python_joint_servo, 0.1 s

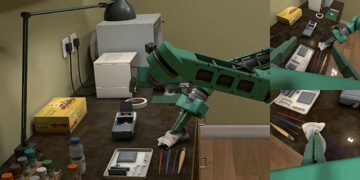R joints -19 -52 47 84 36 -44 157, 378 -43 34, 55 46 -70, 64 -77 0, 2. L joints 16 -28 42 96 101 -120 141, 422 143 252, 28 -81 -51, -96 -26 -12, 104. Torso joints 505. Base. Camera 258 1302 606, 17 -94 -29, -98 -16 -7
right.servo_j([-0.325, -0.907, 0.825, 1.459, 0.629, -0.768, 2.735])
right.gripper.move(0.002)
left.servo_j([0.283, -0.485, 0.727, 1.668, 1.760, -2.096, 2.466])
left.gripper.move(0.104)
torso.move(0.505)
base.move(0.000, 0.000, 0.000)

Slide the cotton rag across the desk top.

right.servo_j([-0.295, -0.901, 0.796, 1.436, 0.637, -0.730, 2.693])
right.gripper.move(0.005)
